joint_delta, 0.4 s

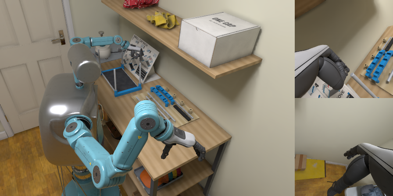R joints 119 64 -44 75 66 -115 9, 438 -515 512, 9 -1 -100, 98 -17 9, 96, tips 15 -12 123, 21 106 124, 4 106 125. L joints 66 109 -59 99 119 -36 -17, 441 560 276, 32 -10 -94, -95 2 -33, 0, tips 21 -44 80, 18 -48 125, 6 -44 74. Torso joints 308. Base. Camera 234 -960 1122, 14 77 -62, 99 -15 4

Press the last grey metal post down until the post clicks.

R499500500500500500500500 L501500483503504515492500t500500500i500500500m500500500 B500500500
